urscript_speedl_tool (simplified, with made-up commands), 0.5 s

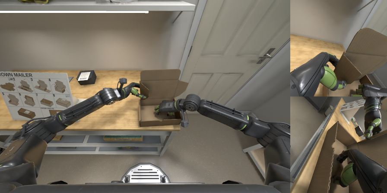R 120 545 340, 3 97 23, -97 -3 26, 50, tips 13 16 123, 23 81 125, 6 80 125, -10 40 65, -21 40 58. L -6 424 418, 83 55 8, 9 0 -100, 47, tips 14 -9 125, 23 -71 125, 6 -71 125, -10 -40 67, -21 -39 59. Base. Head 0 48. Camera 1423, 0 74 67, 100 0 0

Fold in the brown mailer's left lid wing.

right: speedl(in_tool([0.000, 0.000, 0.000, 0.00, 0.00, 0.00]), a=5)
right: rq_move(119)
right: set_thumb([0.000, 0.000, 0.000])
right: set_index([0.000, 0.000, 0.000])
right: set_middle([0.000, 0.000, 0.000])
right: set_ring([0.000, 0.000, 0.000])
right: set_little([0.000, 0.000, 0.000])
left: speedl(in_tool([0.007, -0.009, 0.015, 0.01, -0.02, 0.00]), a=5)
left: rq_move(155)
left: set_thumb([0.000, 0.000, 0.000])
left: set_index([0.000, 0.013, 0.000])
left: set_middle([0.000, 0.014, 0.000])
left: set_ring([0.000, 0.000, 0.000])
left: set_little([0.000, 0.000, 0.000])
set_base([0.000, 0.000, 0.000])
set_head([0.00, 0.00])
